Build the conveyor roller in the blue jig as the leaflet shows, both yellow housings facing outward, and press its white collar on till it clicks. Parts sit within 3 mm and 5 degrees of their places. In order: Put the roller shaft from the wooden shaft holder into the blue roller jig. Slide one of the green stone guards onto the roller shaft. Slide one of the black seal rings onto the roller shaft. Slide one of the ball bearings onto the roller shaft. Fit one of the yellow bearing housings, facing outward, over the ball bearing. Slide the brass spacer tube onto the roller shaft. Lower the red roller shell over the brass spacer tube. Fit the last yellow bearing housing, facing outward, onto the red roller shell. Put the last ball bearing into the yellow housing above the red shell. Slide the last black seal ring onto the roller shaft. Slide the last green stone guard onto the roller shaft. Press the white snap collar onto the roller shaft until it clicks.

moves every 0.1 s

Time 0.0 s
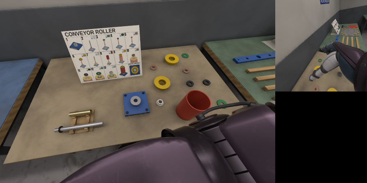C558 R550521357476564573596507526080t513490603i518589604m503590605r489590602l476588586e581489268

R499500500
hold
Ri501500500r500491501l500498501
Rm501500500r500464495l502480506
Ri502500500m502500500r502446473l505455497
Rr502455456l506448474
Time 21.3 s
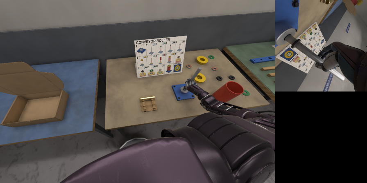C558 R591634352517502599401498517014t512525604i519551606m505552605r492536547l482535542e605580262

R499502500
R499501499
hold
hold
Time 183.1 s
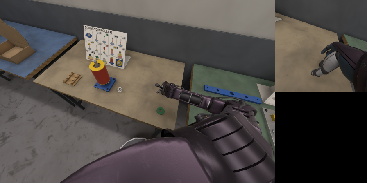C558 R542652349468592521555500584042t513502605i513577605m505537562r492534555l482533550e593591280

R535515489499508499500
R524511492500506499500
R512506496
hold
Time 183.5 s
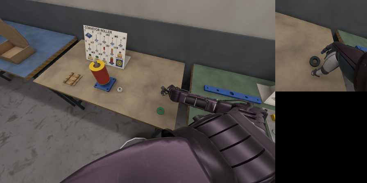C558 R553657346470592524562500579042t513502605i513577605m505537562r492534555l482533550e597588276

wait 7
R499500500
hold
R499500500
hold
R499500500
R499501501
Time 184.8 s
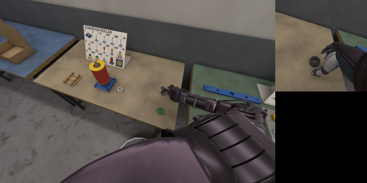C558 R553657346470593523562500579042t513502605i513577605m505537562r492534555l482533550e597588276

R500509508
R501517514
R501521514
R501520509
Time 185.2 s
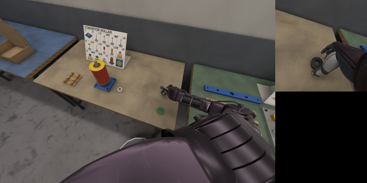C558 R553663350470593523562500579042t513502605i513577605m505537562r492534555l482533550e593593276

R500518504
R500516501
R499509500
hold
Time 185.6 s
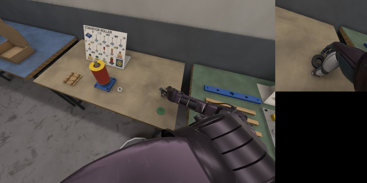C558 R554670351470593523562500579042t513502605i513577605m505537562r492534555l482533550e590598276

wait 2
Rt500504500i500495500
hold
Ri500495500
Rt500503500i500495500
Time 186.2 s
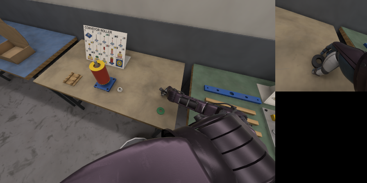C558 R554670351470593523562500579036t513505605i513572605m505537562r492534555l482533550e590598276

Rt500503500i500495500
Ri500495500
Rt500503500i500495500
Rt500503500i500495500
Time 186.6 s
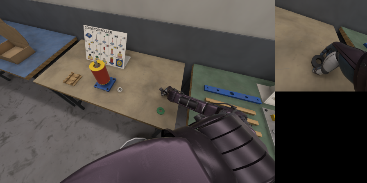C558 R554670351470593523562500579030t513508605i513565605m505537562r492534555l482533550e590598276

Rt500504500i500495500
Rt500502500i500497500
Rt501510499i501491498m500500498r500500499l500500499
Rt501517498i502485497m500500497r500500497l500500498
Rt501519497i502483496
Rt501520497i502481496m500500497l501500498
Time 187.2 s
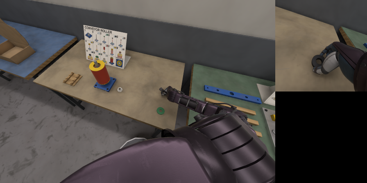C558 R554670351470593523562500579027t513510604i513563605m505537560r492534553l482533548e590598276

Rm500500497r500500498l501501498
Rr500500498
Rm500500497r500500498l500500498
R499493500
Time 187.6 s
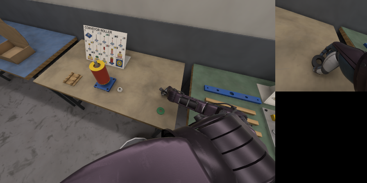C558 R554670351470593523562500579027t512510604i513563605m505537557r492534551l483533546e590598276

R498482500m500500498r500500498l500500498e508487505
R489473502500498500500m500500498r500500498
R474469506500494500500
R462469509499491500500
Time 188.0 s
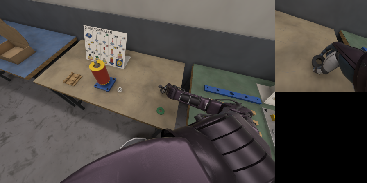C558 R549660353469593523559500581027t512510604i513563605m505537554r492534549l482533544e592593279

R455469511499490499500t502519497m500501499r499501499l500501499
R452471512500489500500
R451471512500488500500
R452471512500488500500
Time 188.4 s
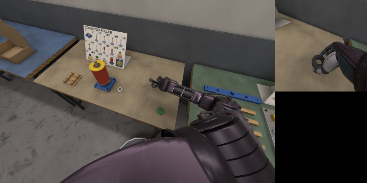C558 R530648358467593517545500589028t513510604i513563605m505538553r491535548l482534543e586595287

R452470512500489500500r500501499l500501499e478502524
R452471512500489500500e476500525
R452471511500488500500
R452471511500488500500
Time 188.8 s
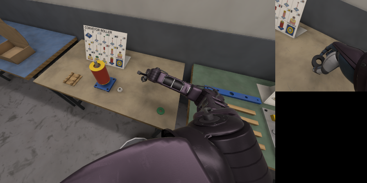C558 R510636362465593511530500595028t513510604i513563605m505538553r491536547l482535542e575596297

R451470512500489501500
R452471512500489501500
R452470511500489500500
R452470511500489500500
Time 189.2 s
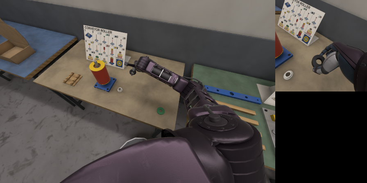C558 R489624368463593505514500599028t513510604i513563605m505538553r491536547l482535542e560595307

R452471511500489500500
R452470511501489500500e463483521
R452470511501489500500
R452471511500488501500
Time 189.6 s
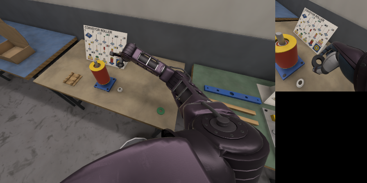C558 R469611373463593499498500600028t513510604i513563605m505538553r491536547l482535542e544588316

R451471510500488501500
R449474508500488500500
R447480505501487500500
R446487502501486500500
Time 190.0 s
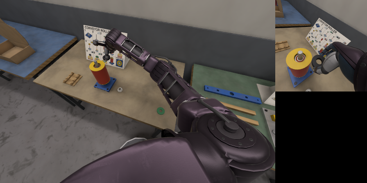C558 R448601376464593492479501598028t513510604i513563605m505538553r491536547l482535542e524578321

R447492500501486500500
R457501498501489501500
R475512498500494501500
R490515499
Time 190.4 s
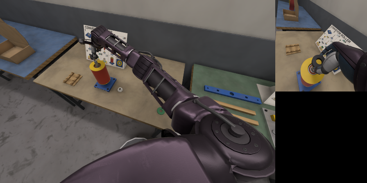C558 R431601376466593486463501593028t513510604i513563605m505538553r491536547l482535542e507571319

hold
R500502499501500500500
hold
hold
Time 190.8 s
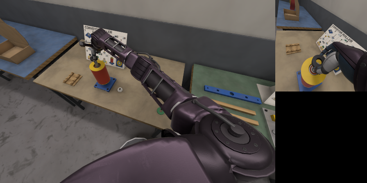C558 R430604376466593486463500593028t513510604i513563605m505538553r491536547l482535542e506571318

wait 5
R500499498
hold
hold
hold
R500505498
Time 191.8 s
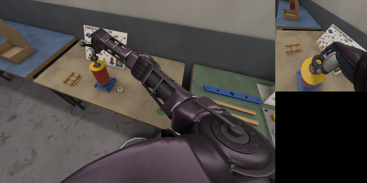C558 R430604376466593486463500593028t513510604i513563605m505538553r491536547l482535542e506572318

R500510497
R500511498
R500510499
R499510499
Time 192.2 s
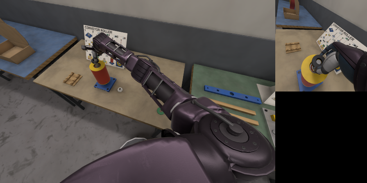C558 R430609376466593486463500593028t513510605i513563605m505538553r491536547l482535542e506574317

R499510498
R500511498
R500512499
R500513499
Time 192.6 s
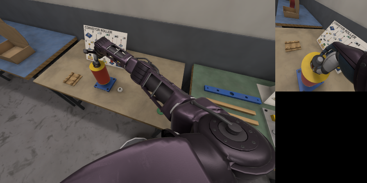C558 R430614376466593486463500593028t513510604i513563605m505538553r491536547l482535542e506576316

R500512499
R500508498
hold
hold
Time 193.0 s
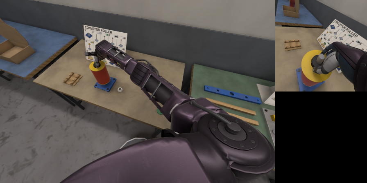C558 R431617376466593486463500593027t513510604i513563605m505538553r491536547l482535542e505577316

hold
Rt502514498i501486497
Rt500505500i500495500
Rt500499500i500501500
Rt499497500i500503500
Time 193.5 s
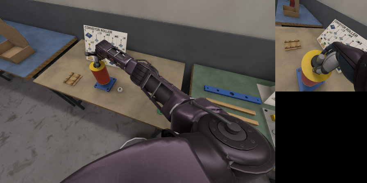C558 R430617376466593486463500593029t513509605i513564606m505538553r491536547l482535542e505577316

Rt500496500i501504500
Ri500503500
Rt500499500i500504500m500500502r500500501l500500501
Rt500501500m500499505r500499503l500499503
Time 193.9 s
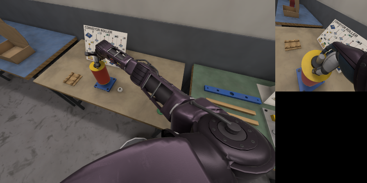C558 R430617376466593486463500593034t513506605i514568606m505538553r491536547l482535542e505577316

Rm500498506l501498505
Ri499501500m500499506r500499506l500499503
R499499499t499501500m500500505r500500504l501498503
R499496499r500500503l500499502
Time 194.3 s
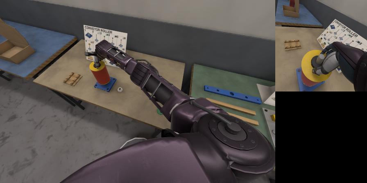C558 R430617376466593486463500593034t513507605i513571605m505536560r492534553l482533547e505577316

R499492499r500500502l501499502
R500493499t500501500
Rl500500501
Rr500500501l500500501
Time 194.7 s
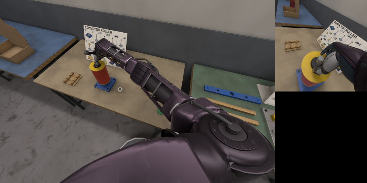C558 R430615376466593486463500593033t512508605i512571605m505537562r492534555l482532549e506576316

hold
Rt500506500i500495500
R501498498t500512500i500488500
R502497497
Rt500505499i500495499
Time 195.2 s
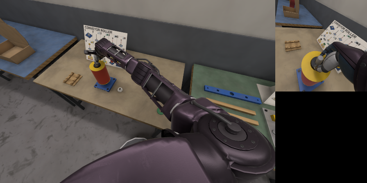C558 R431614376466593486463500593018t513518605i512560606m505537562r492534555l482532550e506577316

Rt501518495i502482495m500500498r500500499l500501499
R500499498t501503499i501494499m500500501r500499500l500501500
Rt502517496i503481495m500500499r500500499l500501499
R499502499t503521492i504478491m500500497r500500498l501500498
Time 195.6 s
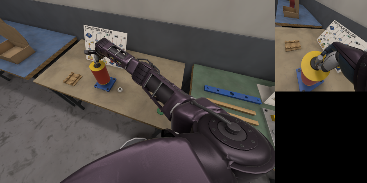C558 R431614376466593486463500593007t513525603i514552604m505536562r492534554l482533549e507577316

R499506498t502520493i503480492m500500497l501500498
R499508498t501516495i502484494m500500497r500500498l501500498
R500511498t500510498i502489497m500500497r500500498l500500498
Rt499506499i501492499r500500498
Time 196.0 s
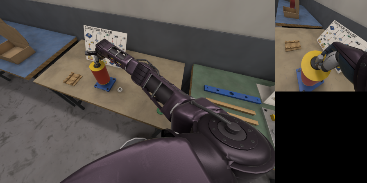C558 R431615376465593487463499593006t514526603i513552604m506537558r492534552l482533547e506577316

R500508499t499503499i501495499m500500497r500500498l500500498
R501496499t499501500i501496499r500500498
R505486500t499500500i500498499m500501498r500501498l500501499
R513478504t499499500i500499499m500501500r500501499e515492509
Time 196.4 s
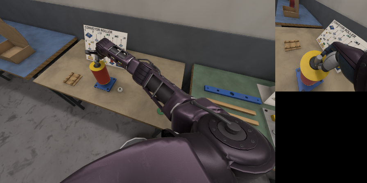C558 R433613376466593486463500593008t513524604i513553604m506537555r492534549l482534545e508577316

R520475506t500499500m500500502r500501501l500500501
R521480507t500497501i499506501m500499508r500499506l500499505
R516486505
R507492502
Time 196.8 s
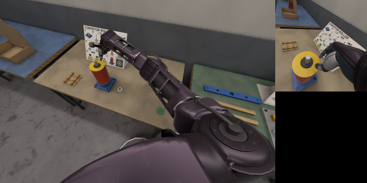C558 R440606379465593486463500593012t512522605i512557605m506536562r492534555l482533549e515575320

R501497500
hold
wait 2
Rt500497500i500504501
Rt500487502i500515502
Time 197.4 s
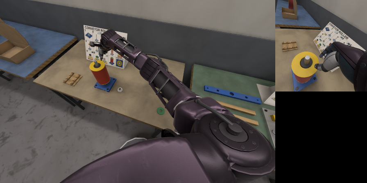C558 R440606379466593486463500593014t512521605i512559605m506536562r492534555l482533550e515575320

Rt500476500i500524500
Rt500472498i500526497
hold
Ri501509498
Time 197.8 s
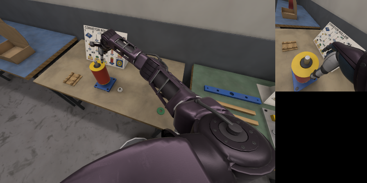C558 R440606379466593486463500593057t512492604i512587604m506536562r492534555l482533550e515575320

hold
hold
hold
R509504492500502500500t501505501i500495502
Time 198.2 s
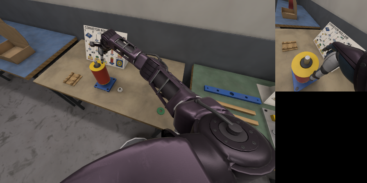C558 R440606379465593486464500593060t512490603i513589604m506536562r492534555l482533550e515575320

R519510485500504501500t500509498i499489497
R530516477500507501500
R537518473500509502500t500506496i500494496
R539520470500509502500t500506500i500496501
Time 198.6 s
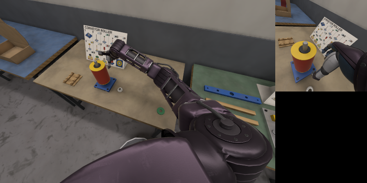C558 R454612370462592491474499597044t513500601i512578601m506536562r492534555l482533550e531586318

R540522469500509502500t499501498i500500499
R541523469500510501500
R541522470499510501500t499499498e544518480
R540522469499510502500t501499499
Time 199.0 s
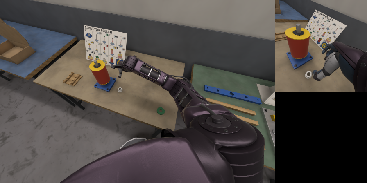C558 R469620359460591496486498599043t512501600i512577601m506536562r492534555l482533550e550596310

R541522469500510502500t501500500
R540522470500510501500
R540522470499510501500
R540522469499510501500
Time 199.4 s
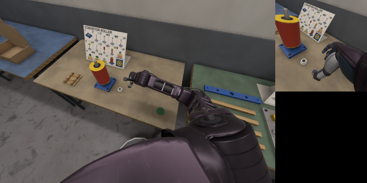C558 R488631346457590503503498600043t513501600i512578600m506536562r492534555l482533550e567602298

R540522469500509501500e539499468
R540522470500509502500e538495468
R540522471500510502500e535493467
R540523471500510501500
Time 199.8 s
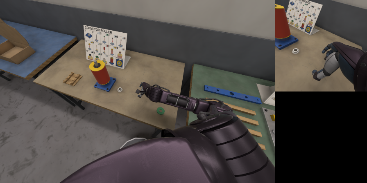C558 R505640333455589509517498598043t513501600i512578600m506536562r492534555l482533550e583601284

R540522470500510501500
R540522470500510501500
R539522471500510501500
R539522471500510501500e523483473
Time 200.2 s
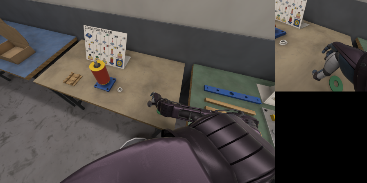C558 R522649321455588516531499595043t513501600i512578600m506536562r492534555l482533550e594595270

R539522471500510501500e521481475
R539522471500510501500
R536520473500509501500
R528516479500507501500
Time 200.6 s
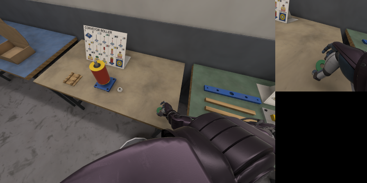C558 R538658310456587522544500590043t513501600i512578600m506536562r492534555l482533550e602588259

R519512485500505501500
R510507492500503500500
hold
hold
hold
